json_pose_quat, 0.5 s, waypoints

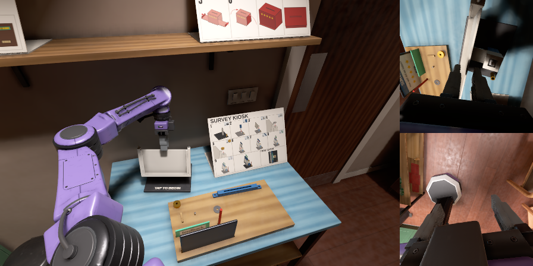R 344 -395 392, 0 0 -100, 0 -100 0, 94. L 392 623 226, -16 -18 -97, 63 74 -24, 24. Base. Head 49 37. Camera 107 66 755, 52 60 -60, 75 -66 0
{"right": {"position": [0.344, -0.395, 0.392], "rotation": [0.001, 1.000, 0.000, 0.000], "gripper": 0.094}, "left": {"position": [0.392, 0.623, 0.226], "rotation": [0.042, -0.342, -0.932, 0.113], "gripper": 0.024}, "base": [0.000, 0.000, 0.000], "head": [0.855, 0.646]}

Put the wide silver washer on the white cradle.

{"left": {"position": [0.381, 0.528, 0.230], "rotation": [0.018, -0.196, -0.977, 0.083], "gripper": 0.041}}
